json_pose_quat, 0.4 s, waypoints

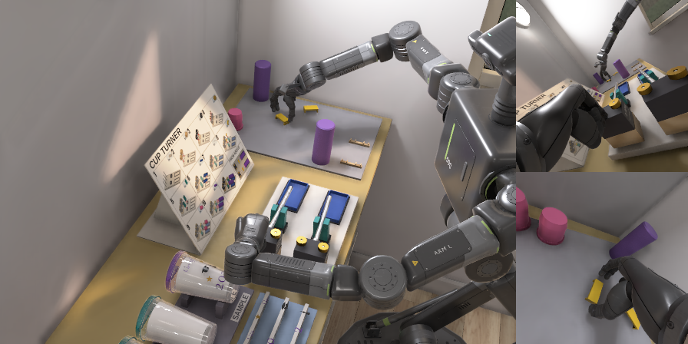R 416 -634 841, 0 0 -100, 57 -83 0, 62, tips 15 9 124, 24 85 125, 6 86 125, -10 40 66, -22 39 59. L 536 35 917, -16 -52 -84, 18 82 -55, 0, tips 21 -44 80, 17 -51 125, 6 -43 75, -10 -40 67, -22 -39 60. Base. Camera 669 1136 2029, -8 -77 -63, -100 6 6
{"right": {"position": [0.416, -0.634, 0.841], "rotation": [0.001, -0.955, -0.296, 0.001], "gripper": 0.062, "thumb": [0.015, 0.009, 0.124], "index": [0.024, 0.085, 0.125], "middle": [0.006, 0.086, 0.125], "ring": [-0.010, 0.040, 0.066], "little": [-0.022, 0.039, 0.059]}, "left": {"position": [0.536, 0.035, 0.917], "rotation": [0.050, -0.109, -0.952, 0.281], "gripper": 0.000, "thumb": [0.021, -0.044, 0.080], "index": [0.017, -0.051, 0.125], "middle": [0.006, -0.043, 0.075], "ring": [-0.010, -0.040, 0.067], "little": [-0.022, -0.039, 0.060]}, "base": [0.000, 0.000, 0.000]}

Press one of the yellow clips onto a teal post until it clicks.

{"right": {"position": [0.416, -0.634, 0.824], "rotation": [-0.002, -0.956, -0.294, 0.001], "gripper": 0.063, "middle": [0.006, 0.085, 0.125], "ring": [-0.010, 0.040, 0.067], "little": [-0.021, 0.039, 0.059]}, "left": {"position": [0.534, 0.034, 0.903], "rotation": [0.054, -0.108, -0.955, 0.273], "index": [0.016, -0.052, 0.125], "little": [-0.023, -0.039, 0.061]}}
